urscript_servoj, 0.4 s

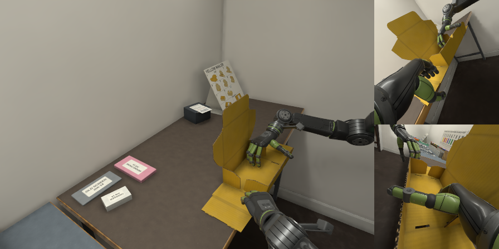R joints 21 27 -14 85 78 -68 -42, 493 -151 812, -4 41 -91, 61 73 30, 50, tips 115 8 66, 22 67 126, 4 80 126, -13 81 121, -34 57 110. L joints 28 52 -48 103 92 -34 -44, 453 133 832, 18 -35 -92, -45 80 -39, 53, tips 15 -12 124, 21 -81 125, 4 -81 125, -13 -82 122, -28 -83 109. Torso joints 424. Base. Camera 422 644 1396, 41 -79 -46, -90 -44 -4
servoj([0.3651, 0.4643, -0.2435, 1.4811, 1.3627, -1.1950, -0.7325]) # right
rq_move(122) # right
set_thumb([0.115, 0.008, 0.066]) # right
set_index([0.022, 0.067, 0.126]) # right
set_middle([0.004, 0.080, 0.126]) # right
set_ring([-0.013, 0.081, 0.121]) # right
set_little([-0.034, 0.057, 0.110]) # right
servoj([0.4859, 0.9072, -0.8371, 1.7965, 1.6104, -0.5880, -0.7651]) # left
rq_move(113) # left
set_thumb([0.015, -0.012, 0.124]) # left
set_index([0.021, -0.081, 0.125]) # left
set_middle([0.004, -0.081, 0.125]) # left
set_ring([-0.013, -0.082, 0.122]) # left
set_little([-0.028, -0.083, 0.109]) # left
set_torso([0.424])
set_base([0.000, 0.000, 0.0000])

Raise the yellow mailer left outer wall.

servoj([0.3466, 0.4561, -0.2400, 1.4648, 1.3635, -1.1760, -0.7687]) # right
rq_move(118) # right
set_thumb([0.107, 0.007, 0.081]) # right
set_index([0.021, 0.067, 0.125]) # right
set_middle([0.004, 0.080, 0.125]) # right
set_ring([-0.013, 0.080, 0.121]) # right
set_little([-0.035, 0.056, 0.109]) # right
servoj([0.3581, 0.8418, -0.6957, 1.6536, 2.0484, -0.8499, -1.3745]) # left
rq_move(154) # left
set_thumb([0.015, -0.021, 0.124]) # left
set_index([0.021, -0.073, 0.125]) # left
set_middle([0.004, -0.075, 0.125]) # left
set_ring([-0.013, -0.072, 0.122]) # left
set_little([-0.028, -0.074, 0.109]) # left
set_base([0.000, 0.000, -0.0001])
